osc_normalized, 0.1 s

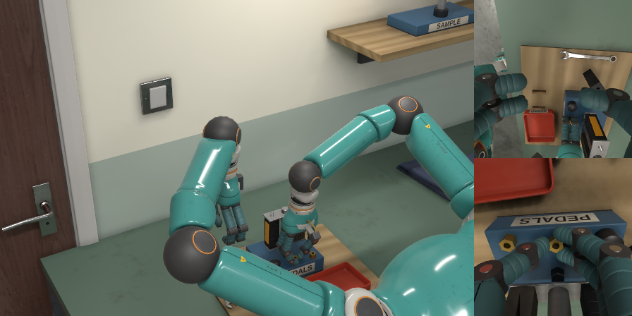R 431 12 941, 9 -2 -100, 25 97 0, 3, tips 0 -11 146, 12 8 147, -12 10 147. L 431 231 1110, 0 0 -100, 97 -25 0, 45, tips 0 32 129, 12 -30 131, -12 -30 131. Base. Camera -500 986 1962, 67 -57 -49, -65 -76 -1

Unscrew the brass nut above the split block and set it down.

[-0.001, 0.000, -0.004, 0.000, 0.000, 0.000, 0.98, 0.000, -0.016, 0.003, 0.000, 0.012, 0.004, 0.000, 0.013, 0.003, 0.000, 0.000, 0.000, 0.000, 0.000, 0.000, 0.29, 0.000, 0.000, 0.000, 0.000, 0.000, 0.000, 0.000, 0.000, 0.000, 0.000, 0.000, 0.000]
